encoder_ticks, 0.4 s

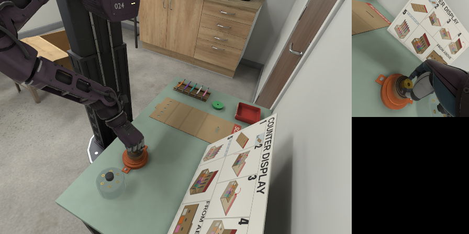R joints 69 62 -124 110 0 -39 99, 407 -243 65, 0 0 -100, 99 14 0, 11, tips 14 22 104, 13 56 105, 5 37 55, -9 34 51, -18 33 46. Torso joints 757. Base. Camera 712 -485 598, -39 60 -70, 78 62 10
2832,2750,634,3303,2045,1599,3173,11,14,22,104,13,56,105,5,37,55,-9,34,51,-18,33,46,757,0,0,2048

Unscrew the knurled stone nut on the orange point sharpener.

2970,2712,481,3116,1959,2141,2882,0,14,35,100,15,43,101,5,38,53,-8,35,48,-18,34,44,757,0,0,2048
